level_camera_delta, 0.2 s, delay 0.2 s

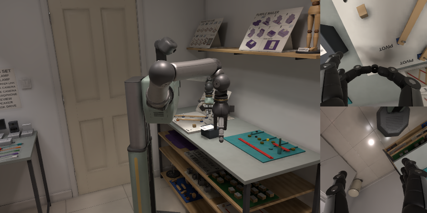R 254 449 1107, 0 100 -1, 19 1 98, 126, tips 0 -75 145, 23 74 147, 0 74 147, -23 74 147. L 384 677 2110, 0 100 -4, 5 4 100, 11, tips 0 17 128, 23 -78 145, 0 -11 130, -23 -79 145. Base. Camera 800, -1 27 96, 100 5 0

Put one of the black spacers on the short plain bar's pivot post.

R500500500 L456529578501491501489t500492496i500500500m500514491r500500500 B500500500
